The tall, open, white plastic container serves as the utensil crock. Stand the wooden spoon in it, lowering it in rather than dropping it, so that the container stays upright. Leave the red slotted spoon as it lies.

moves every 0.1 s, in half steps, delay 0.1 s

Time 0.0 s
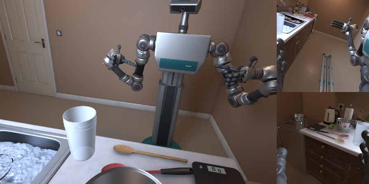C523 R477558493543507410411486456126t500425645i523574647m500574647r477574647e501618566 L611548444401507511509477597126t500576645i523426647m500426647r477426647e680605493

hold
Ri500503499r500503499
Ri500511495r500511495
Ri500520489r500520489
Ri500519489r500519489
Ri500516489r500516489
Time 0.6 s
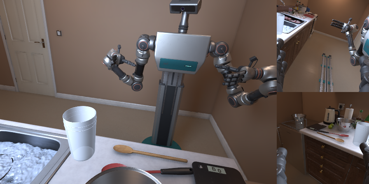C523 R477558493543507410411486456126t500425645i523588640m500574647r477588640e501618566 L611548444401507511509477597126t500576645i523426647m500426647r477426647e680605493

Ri500511491r500511491
Ri500507494r500507494
hold
Rt500501500
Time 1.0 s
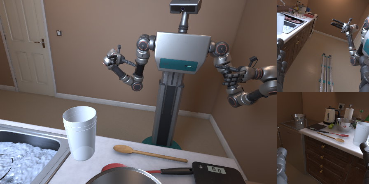C523 R477558493543507410411486456126t500424645i523601630m500574647r477601630e501618566 L611548444401507511509477597126t500576645i523426647m500426647r477426647e680605493

R503502489504500496500t500506500m500494500
R506504472511502489500t500511500m500489500
R510508451520504477500t500511500m500489500
R514510432527504470500t500510499m500490499
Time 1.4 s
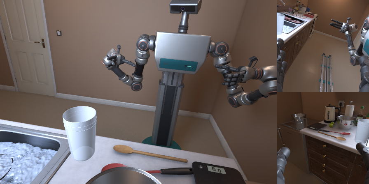C523 R478558489543510410410494457115t500432645i523602629m500565647r477602629e499618566 L611548444401507511509477597126t500576645i523426647m500426647r477426647e680605493

R517514415534506466500t500508499m500489499
R520518404538510462500t500506500m500489500
R522520400540514461500t500506500m500488500e445498439
R522520400541514462500t500507500m500487496e447498423
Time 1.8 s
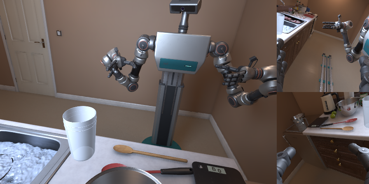C523 R482562470543522412411529464093t500441645i523602629m500552647r477602629e489617560 L611548444401507511509477597126t500576645i523426647m500426647r477426647e680605493

R522520400541516465500t500508500m500488492e450494412
R520522398543518466500t500509500m500488486e458492404
R520526398543520466500t500509499m500489488e471488399
R522526400543522469500t500509495m500489492e484486395
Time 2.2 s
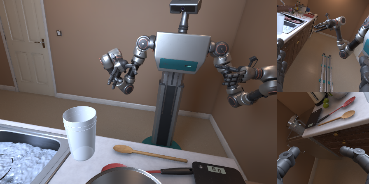C523 R487567448540537416420559488067t500450645i523602629m500534635r477602629e479616541 L611548444401507511509477597126t500576645i523426647m500426647r477426647e680605493

R522528400543524472500t500509492m500490497e495482392
R523528398541524473500t500509489m500494499e506478393
R525530400543526475500t500512488m500495500e493470402
R523532401545530478500t500511491e466458418
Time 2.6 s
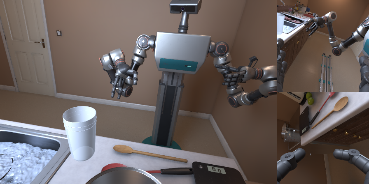C523 R492574426537554424436574522044t500462636i523602629m500524631r477602629e478613518 L611548444401507511509477597126t500576645i523426647m500426647r477426647e680605493

R522536403545532480500t500508495e452446423
R520538404545534480500t500506498e457440422
R519540408545536483500t500505500e465436419
R519542411544538487500t500505500m500498499e475430418
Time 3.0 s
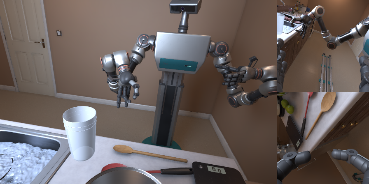C523 R497582405530573439457568560032t500473628i523602629m500522631r477602629e470602500 L611548444401507511509477597126t500576645i523426647m500426647r477426647e680605493

R519544417545538492500t500506499i500497502m500495498r500497502e483426418
R517546421545538495500t500499500i500501500m500499500r500501500e495420415
R516548428544540496500t500501499i500499501m500497499r500499501e506418418
R514548435542542500500t500500501i500502499m500502501r500502499e517416421
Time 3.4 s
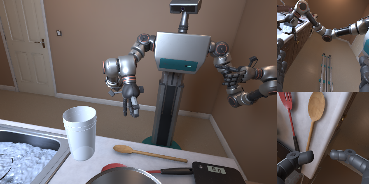C523 R500593388520589460482544588025t500476628i523602630m500519630r477602630e467586482 L611548444401507511509477597126t500576645i523426647m500426647r477426647e680605493

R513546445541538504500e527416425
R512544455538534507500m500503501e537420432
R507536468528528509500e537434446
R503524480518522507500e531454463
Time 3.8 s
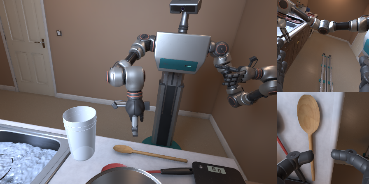C523 R503603378508598484507515599027t500477629i523603629m500521630r477603629e473568466 L611548444401507511509477597126t500576645i523426647m500426647r477426647e680605493

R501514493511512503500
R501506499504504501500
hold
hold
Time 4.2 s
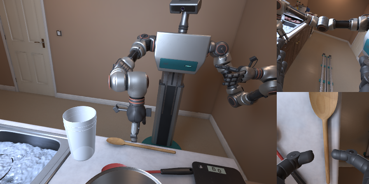C523 R503606376505599491514509599027t500477629i523603629m500521630r477603629e477561461 L611548444401507511509477597126t500576645i523426647m500426647r477426647e680605493

R497500500501500501500
R486506503504502501500
R473516507508502503500
R462528510511502506500
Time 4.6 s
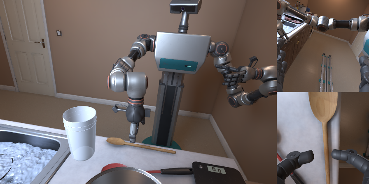C523 R501607376504600493515507599027t500477629i523603629m500521630r477603629e477561460 L611548444401507511509477597126t500576645i523426647m500426647r477426647e680605493

R456538510513502507500e494486497
R467542507e494492497
R484540504
R497534503
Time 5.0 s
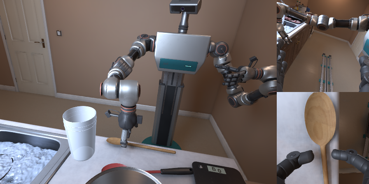C523 R493615378500600500516500599027t500477629i523603629m500521630r477603629e476559460 L611548444401507511509477597126t500576645i523426647m500426647r477426647e680605493

R500522500
R501512499500500500500
hold
hold
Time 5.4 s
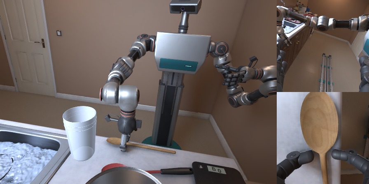C523 R493619378500600500516500599027t500477629i523603629m500521630r477603629e477561460 L611548444401507511509477597126t500576645i523426647m500426647r477426647e680605493

hold
R499502501
R500504500
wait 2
R504498499t500501500
R507494499
R507498499
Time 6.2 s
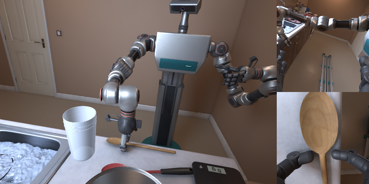C523 R493619378500600500516500599027t500477629i523603629m500521630r477603629e477561460 L611548444401507511509477597126t500576645i523426647m500426647r477426647e680605493

R507506499
hold
hold
Rt500499500
